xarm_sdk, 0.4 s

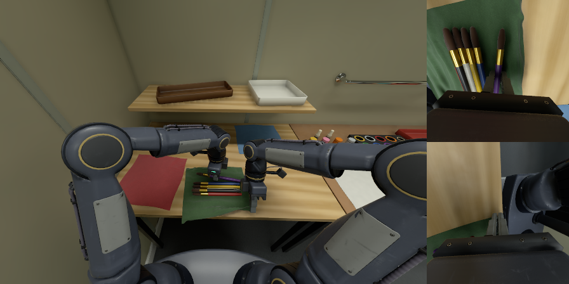R 279 -144 20, -47 0 -88, -88 0 47, 2. L 421 -13 16, 0 0 -100, 98 -21 0, 14. Base. Head 0 42. Camera 56 -1 549, 74 0 -67, 0 -100 0
right.set_servo_cartesian([278.9, -144.1, 19.5, 151.9, 0.1, -90.0])
right.set_gripper_position(14)
left.set_servo_cartesian([420.9, -12.8, 15.9, -179.8, -0.1, 78.1])
left.set_gripper_position(108)
base.move(0.0, 0.0, 0.0)
head.move(-0.1, 42.1)

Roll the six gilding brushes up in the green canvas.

right.set_servo_cartesian([278.8, -143.8, 19.6, 151.9, 0.1, -90.0])
right.set_gripper_position(34)
left.set_servo_cartesian([421.0, -13.3, 24.7, -180.2, -0.2, 78.1])
left.set_gripper_position(77)
base.move(0.2, 0.2, 0.0)
head.move(-0.1, 42.2)
